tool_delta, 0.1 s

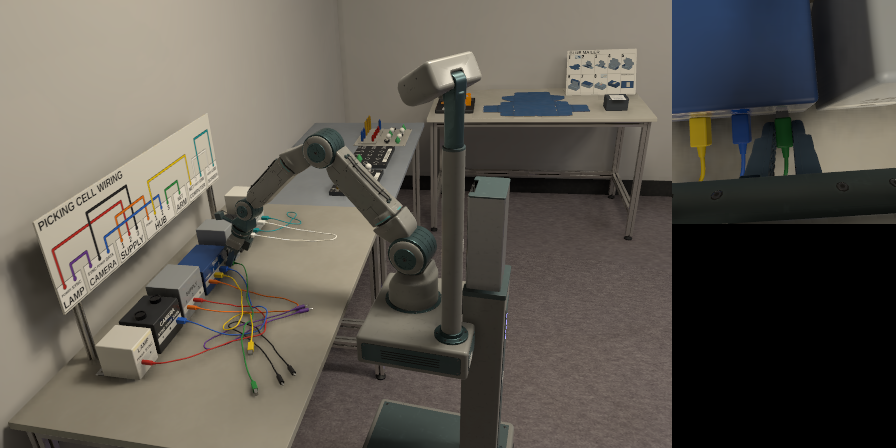R -425 932 1689, -42 90 12, 24 -2 97, 15. Base. Camera 980, -3 44 90, 100 8 0

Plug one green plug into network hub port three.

R511500504500501500485 B500500500
